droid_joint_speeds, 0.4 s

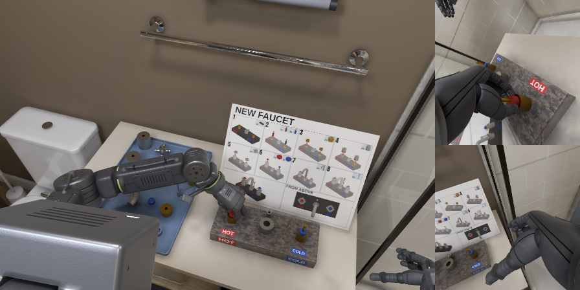R joints 10 76 -1 123 79 -54 76, 487 -276 262, 16 74 -65, 92 -35 -18, 81, tips 13 -10 103, 18 89 104, 3 90 105, -11 90 102, -24 88 86. L joints 49 41 -56 101 77 -62 -46, 513 94 85, 23 0 -97, -4 100 -1, 12, tips 13 -25 104, 20 -50 105, 5 -50 105, -9 -36 47, -18 -35 43. Torso joints 761. Base. Camera 69 -142 885, 58 38 -72, 56 -83 1

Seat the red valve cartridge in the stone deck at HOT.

[-0.01, 0.00, 0.00, 0.00, 0.00, 0.00, 0.00, 0.00, 0.000, 0.000, 0.000, 0.000, 0.000, 0.000, 0.000, 0.000, 0.000, 0.000, 0.000, 0.000, 0.000, 0.000, 0.000, 0.00, 0.00, 0.00, 0.00, 0.00, 0.00, 0.00, 0.82, -0.005, 0.049, 0.016, 0.004, -0.029, 0.009, 0.001, -0.022, 0.009, 0.000, 0.000, 0.000, 0.000, 0.000, 0.000, 0.000, 0.000, 0.000, 0.000]
